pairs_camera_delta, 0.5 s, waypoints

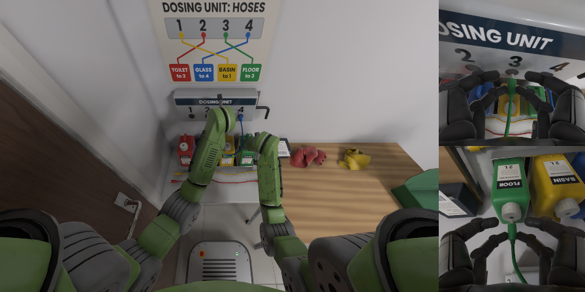R 164 -9 764, -1 -2 100, -100 -4 -1, 37, tips 18 -27 131, 18 27 131, -18 15 144, -18 -14 144. L 21 -137 691, 7 -23 97, 99 -10 -9, 37, tips 18 27 131, 18 -26 131, -18 -14 144, -18 14 144. Base. Head 0 52. Camera 841, 0 -61 -79

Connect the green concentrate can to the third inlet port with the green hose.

R: position x=+0 y=+7 z=+9 rotation rx=-0.1 ry=+0.1 rz=-0.1 grip=-1 thumb thumb_x=+0 thumb_y=+0 thumb_z=+0 index index_x=+0 index_y=-1 index_z=+0 middle middle_x=+0 middle_y=-19 middle_z=-9 ring ring_x=+0 ring_y=+17 ring_z=-8 | L: position x=-1 y=-9 z=+7 grip=-1 thumb thumb_x=+0 thumb_y=-1 thumb_z=+0 index index_x=+0 index_y=+1 index_z=+0 middle middle_x=+0 middle_y=+18 middle_z=-8 ring ring_x=+0 ring_y=-17 ring_z=-8 | base forward=+0 left=+0 turn_left=+0.0 | head pan=+0.1 tilt=+0.0
